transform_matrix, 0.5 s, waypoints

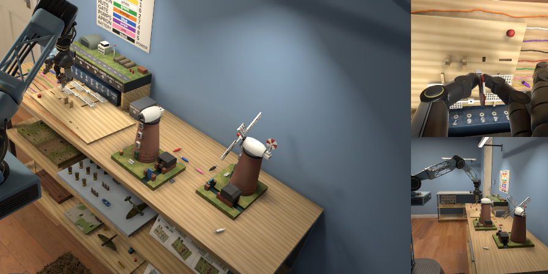R 721 558 127, 1 10 -99, 5 99 10, 0, tips 0 -13 174, 30 103 173, 0 10 177, -30 99 175. Base. Camera -250 -865 1106, 70 41 -58, 60 -78 18
matrix: -0.999 0.051 0.010 0.721 0.052 0.993 0.103 0.558 -0.005 0.104 -0.995 0.127; gripper: 0.000; thumb: 0.000 -0.013 0.174; index: 0.030 0.103 0.173; middle: 0.000 0.010 0.177; ring: -0.030 0.099 0.175
base: 0.000 0.000 0.000

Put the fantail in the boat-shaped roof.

matrix: -0.999 0.047 0.004 0.738 0.047 0.993 0.107 0.421 0.001 0.107 -0.994 0.250; thumb: 0.000 0.012 0.161; index: 0.030 0.108 0.170; middle: 0.000 -0.031 0.151
